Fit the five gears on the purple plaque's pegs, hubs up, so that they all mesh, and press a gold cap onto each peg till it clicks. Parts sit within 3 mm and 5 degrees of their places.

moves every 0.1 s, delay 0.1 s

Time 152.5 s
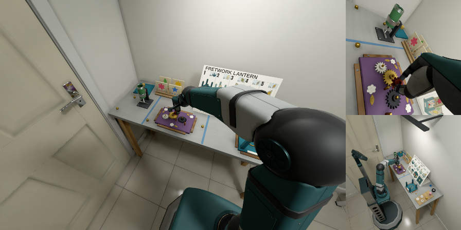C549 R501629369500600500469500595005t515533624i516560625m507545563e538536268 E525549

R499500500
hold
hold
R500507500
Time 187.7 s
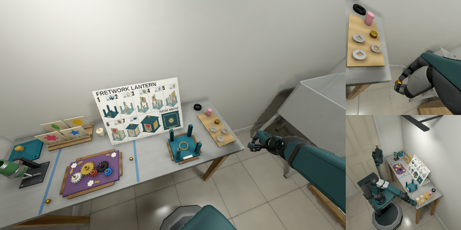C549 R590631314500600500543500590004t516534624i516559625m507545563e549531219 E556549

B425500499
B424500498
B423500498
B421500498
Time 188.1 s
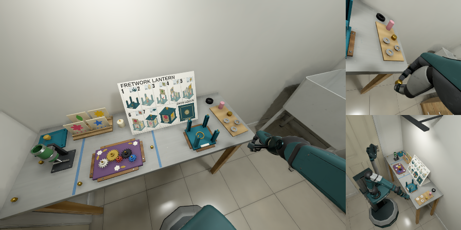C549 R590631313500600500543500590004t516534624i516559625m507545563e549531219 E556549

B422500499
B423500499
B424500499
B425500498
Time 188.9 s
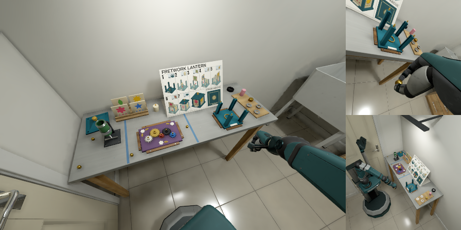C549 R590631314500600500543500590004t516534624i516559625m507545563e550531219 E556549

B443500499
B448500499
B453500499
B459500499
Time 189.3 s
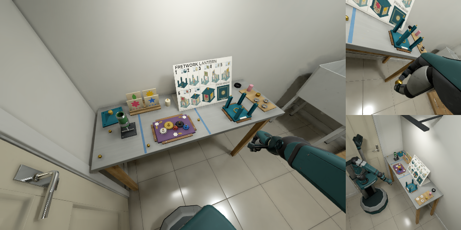C549 R590631314500600500543500590004t516534624i516559625m507545563e550531219 E556549

B465500499
B471500500
B477500500
B484500500
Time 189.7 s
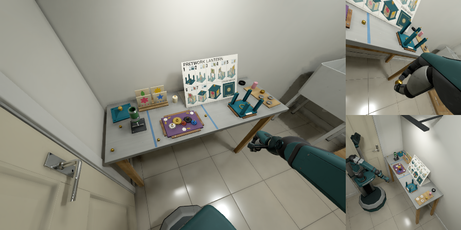C549 R590631314500600500543500590004t516534624i516559625m507545563e549531218 E556549

B491500500
B497500502
B500500508
B500500519
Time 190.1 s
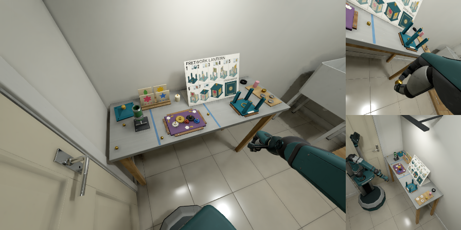C549 R590631314500600500543500590004t516534624i516559625m507545563e549531219 E556549

B500500530
R499499500 B500500540
B500500550
B500500559
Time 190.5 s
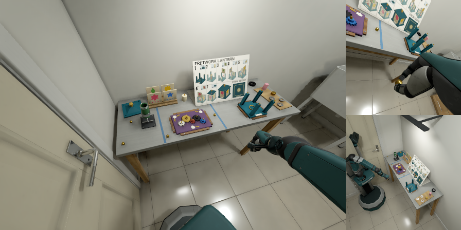C549 R590631314500600500543500590004t516534624i516559625m507545563e549531219 E556549

R499500500 B500500566
B500500572
B500500578
R499500500 B500500582
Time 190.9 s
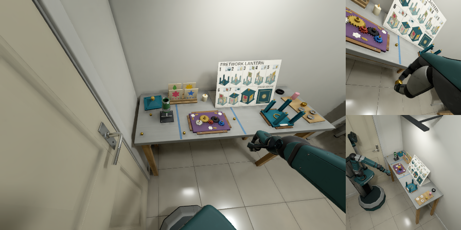C549 R590631314500600500543500590004t516534624i516559625m507545563e549531219 E556549

B500500584
B500500585
B501500585
B501500583
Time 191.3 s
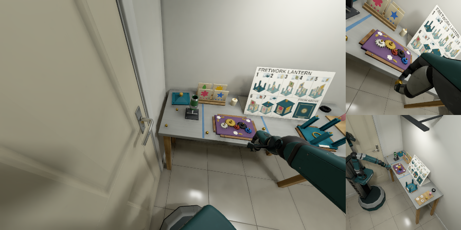C549 R590631314500600500543500590004t516534624i516559625m507545563e549531219 E556549

B500500580
B500500574
B500500569
B500500561
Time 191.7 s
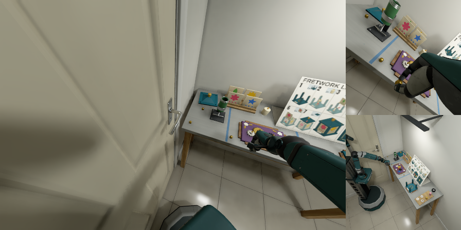C549 R590631314500600500543500590004t516534624i516559625m507545563e550531219 E556549

R500500500 B500500553
B500500544
R501500500 B500500534
B500500523
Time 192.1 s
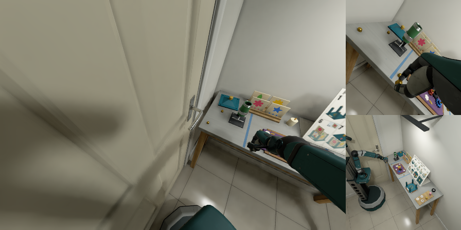C549 R590631314500600500543500590004t516534624i516559625m507545563e549531219 E556549

B500500512
R501500499
hold
hold
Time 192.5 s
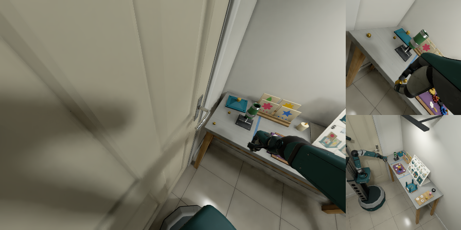C549 R590631313500600500543500590004t516534624i516559625m507545563e549531219 E556549

hold
E497500
E480500
E451500
E416500
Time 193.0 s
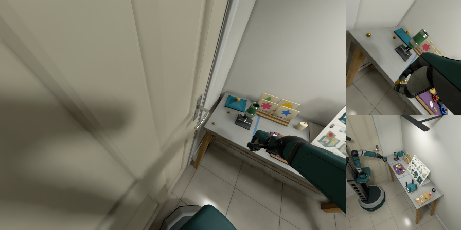C549 R587631317500600500540500592004t516534624i516559625m507545563e550531221 E554549

E386500
E369500
E369500
E385500
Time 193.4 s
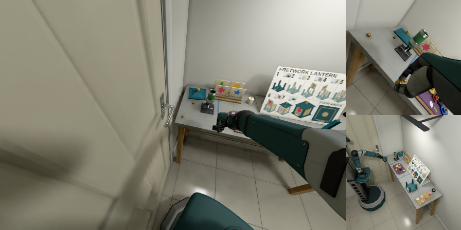C549 R548631344500600500503500600004t516534624i516559625m507545563e549531241 E533549

E416500
hold
hold
hold
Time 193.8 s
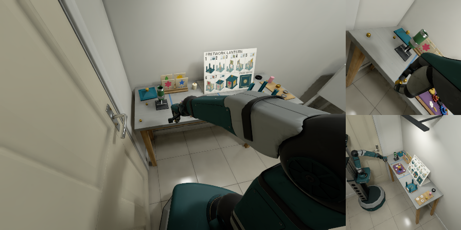C549 R497631355500600500462500592004t516534624i516559625m507545563e539531262 E508549

hold
hold
hold
Rt503510497
R501497503
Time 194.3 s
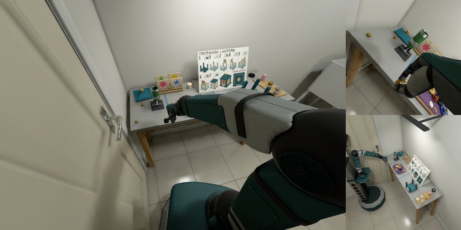C549 R495631355500600500460500592004t516534624i516559625m507545563e539531262 E508549

R505490508500502500500
R511485517500504500500
R517485529500507500500
R523490539500508500500t500510497
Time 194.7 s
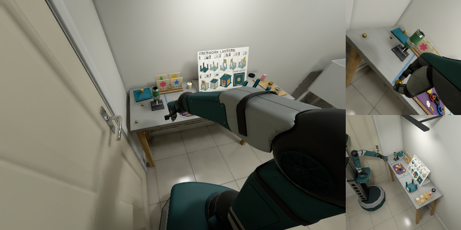C549 R497627359500600500463500593004t518533624i516559625m507545563e539531263 E508549

R527497546500509500500
R530501548501509500500
R531504550501509500500
R531506549501508500500
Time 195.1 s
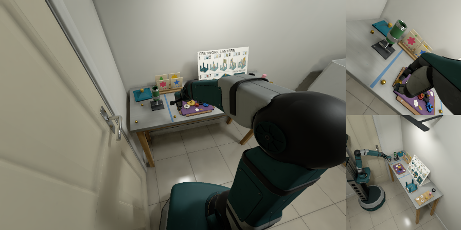C549 R506625376500600499475500597004t518533624i516559625m507545563e538533273 E508549

R530509546500507500500
R526513539500506500500
R519517528501504500500
R512517518
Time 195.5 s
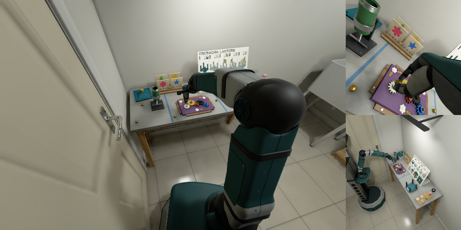C549 R517629394500600499485501599004t518533624i516559625m507545563e537538288 E508549

R507513509501501500500
R504508504
R503505501t499510497
hold
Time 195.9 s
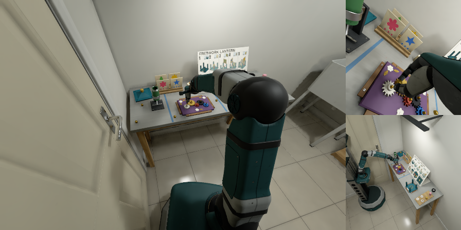C549 R520634399500600500487500599004t518533624i516559625m507545563e538541294 E508549

hold
hold
R500508500
R500516500
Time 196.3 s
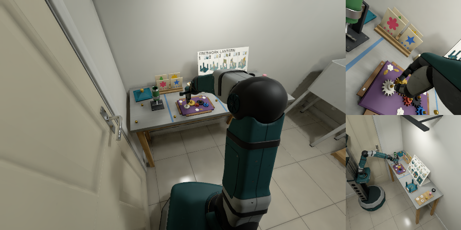C549 R521635400500600500487500599004t516534624i516559625m507545563e538541294 E508549

R501517500500500500500
R501512500
R500507500
R500503500
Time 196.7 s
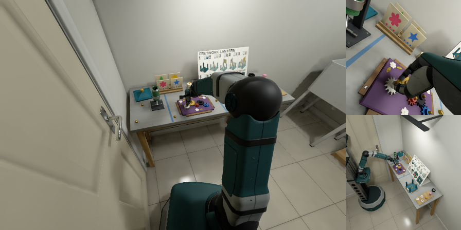C549 R521641400500600500487500599004t516534624i516559625m507545563e537542297 E508549

hold
hold
R500500500
Rt501507498i501492497
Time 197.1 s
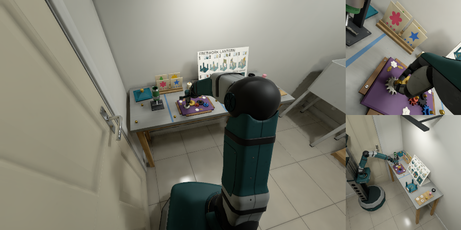C549 R521642400500600500487500599004t516534624i516559625m507545563e538542297 E508549

Rt500502499i500497499
Rt500499500i500501500
Rt500497500i500503500
Rt500497500i500504500
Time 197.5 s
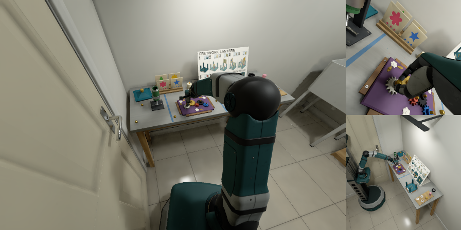C549 R521642400500600500487500599005t516532624i516560625m507545563e537542297 E508549

hold
Rt500499500i500503500m500500502
Rt499499500i499502500m500499507
R500499500m500499509
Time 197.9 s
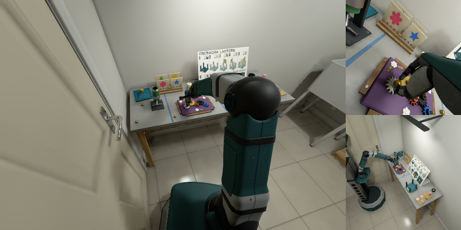C549 R521642400500600500487500599010t516530624i516564625m507545563e538542297 E508549

R500495500
R500491500m500500505
R500491500
R500494500
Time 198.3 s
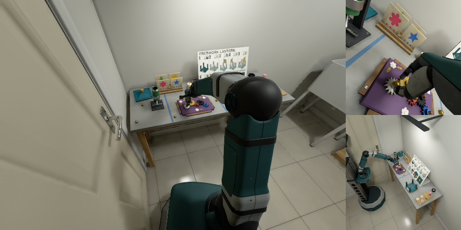C549 R521640400500600500487500599010t515529624i515565625m507543572e538542296 E508549

Rm500500501
hold
Rt500503500i500496500
hold
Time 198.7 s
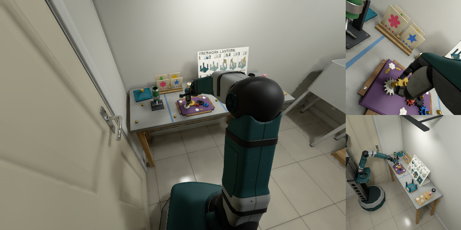C549 R521638400500600500487500599010t515529624i515565625m507543573e538542296 E508549

Ri500495500
Rt500503500i501495500
Ri501495500
Rt500502501i501495500
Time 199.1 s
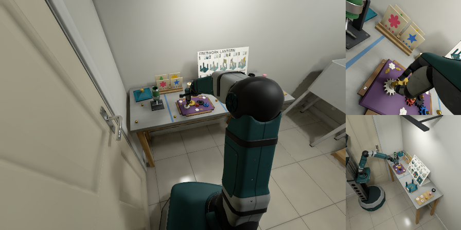C549 R521638400500600500487500599004t515533624i516560625m507543574e538542296 E508549

Rt500503500i500495500
Rt500503500i500495500
Rt499505500i500495500
Rt500504500
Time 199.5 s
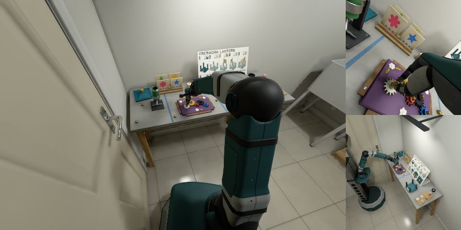C549 R521638400500600500487500599000t516535624i516555626m507543574e538542296 E508549

Rt500504500
R500503500t500504500
R500507500t500504500
R500509500t500502499i501496499
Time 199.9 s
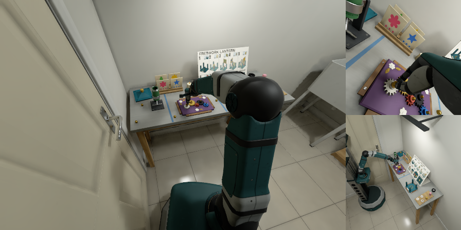C549 R521639400500600500487500599000t515539624i516552626m507543574e538542296 E508549

R500509499t501508497i502490497m500500499
R500509499t502515494i503484493m500500497
Rt502519493i503481492
Rm500500497
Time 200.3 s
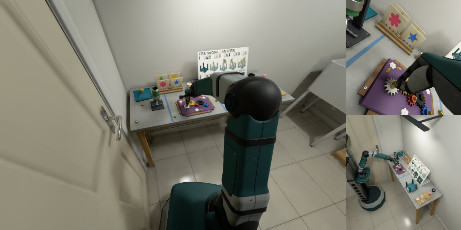C549 R521640400500600501487499599000t515540624i517550625m507543573e537542297 E508549

Rt501514495i502484494m500500497
R500506499t501511496i501488495
R499497499t501505498i500495498m500500499
R497488497t500494500i498510501m500500503
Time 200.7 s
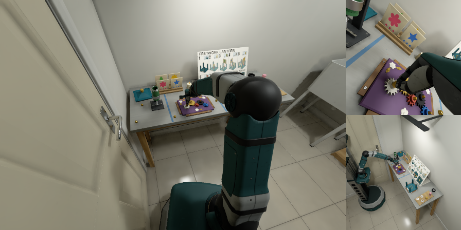C549 R521640400500600501488499599000t515540624i518549625m507544569e537542297 E508549

R486481492500497500500t501486500i498520501m499500506
R472478486500494500500t500486500i498517500
R460480481500492500500m500500502
R454484478500490500500m500500501
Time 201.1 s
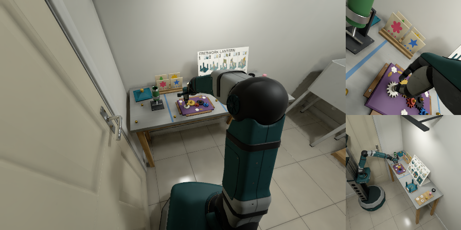C549 R515634397500600500483500599009t515530624i516565626m506543574e536540292 E508549

R451489477500490500500
R450495477499489500500
R449502478499489500500
R447506478500489500500
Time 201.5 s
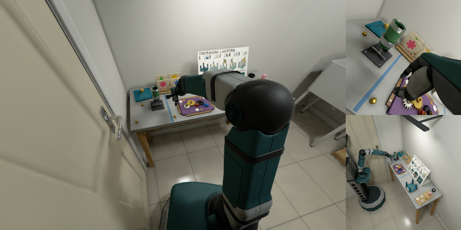C549 R497629388500600500470500595015t515526624i515568625m506543575e533537286 E508549

R447509478500489501500
R447511478500490501500
R447511479500490501500
R447510480500489500500
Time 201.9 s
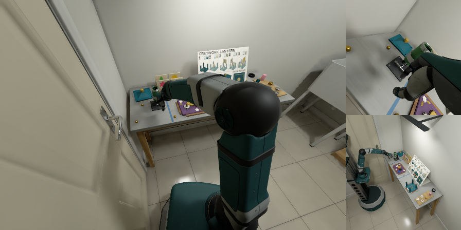C549 R474633378500600500454500589015t515525624i515568625m506543575e525539286 E508549

R446510481500489500500
R447510482500490500500
R450510485500492501500
R455509488500493501500
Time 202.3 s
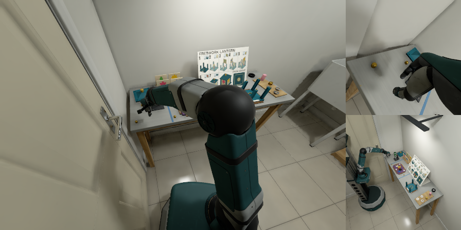C549 R453637371501600500441500581015t515525624i515568625m506543575e517542288 E508549

R464508491500494500500
R472506493500495500500
R481504495
R489502496500499501500
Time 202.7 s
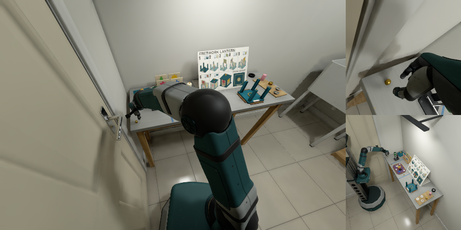C549 R440640369501600500435501576015t515525624i515568625m506543575e512545290 E508549

R495500498
R498500499
hold
hold
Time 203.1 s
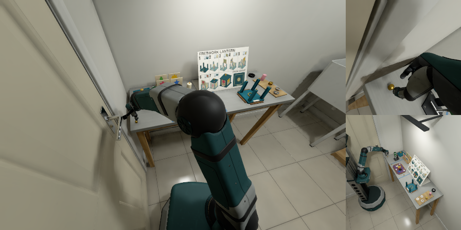C549 R437640368500600500434500575015t515525624i515568625m506543575e510546290 E508549

R501508499t500503500i500497500
R501516499i501496499m500500499
R501521500i500497500
R500519500t500503499i500497499
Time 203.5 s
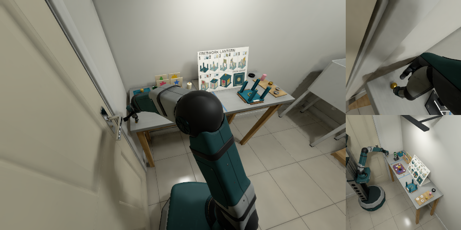C549 R437645367500600500434500575012t515528624i516565625m506543574e510547291 E508549

R500515500t500499500i499502500
R500510500t500503499i500497499
R501505500t501507499i501493499m500500497
Rt501511498i501490498
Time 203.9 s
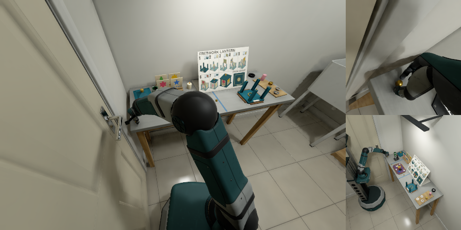C549 R437650368500600500434500575009t515529623i515564625m506543574e508549293 E508549

R500500500i501492498m500500497
Rt500508498i501492498m500500497
Rm500500497
Rm500500497
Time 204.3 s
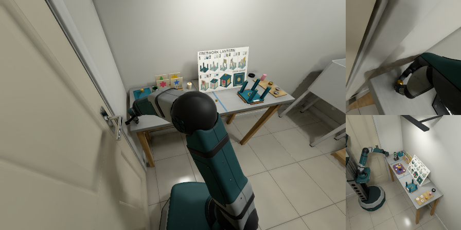C549 R437650368500600500434500575003t515534623i516560624m506543569e508549293 E508549

Rt501508498i501492498m500500497
Rt501509498m500500497
hold
Ri501491497m500500497
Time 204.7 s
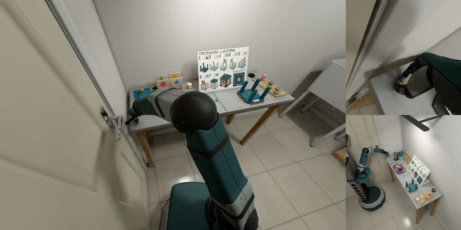C549 R437650368500600500434500575003t515534624i516560625m506544566e508549293 E508549

R501499500
R503492501
R506483502t501510497m500501499
R517475506500503500500
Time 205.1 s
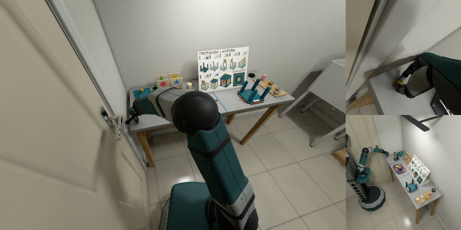C549 R438648368500600500434500576003t515534624i516560625m507544563e508548293 E508549

R528473510500505500500
R538473514500507500500
R542475516500508500500
R546478517500509500500
